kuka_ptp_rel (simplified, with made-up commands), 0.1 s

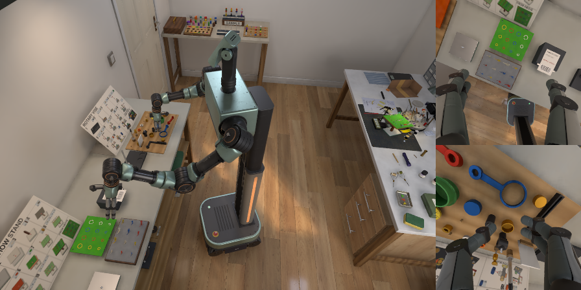R joints -5 42 94 43 -77 -96, 435 -452 81, 18 3 -98, -14 99 0, 41, tips 0 -29 146, 12 29 147, -12 29 146. L joints 44 0 83 0 -110 90, 653 236 325, 30 0 -96, 0 -100 0, 126, tips 0 75 145, 12 -74 147, -12 -74 147. Torso joints 890. Base. Camera 324 923 1384, -16 -64 -75, -97 24 0

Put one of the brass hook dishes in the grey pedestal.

R: PTP_REL {A1 4.84, A2 -2.81, A3 -5.38, A4 -3.09, A5 -2.72, A6 -3.00}
R: GRIP(42.8)
L: PTP_REL {A1 -0.14, A2 -0.06, A3 0.41, A4 -0.07, A5 -0.21, A6 0.00}
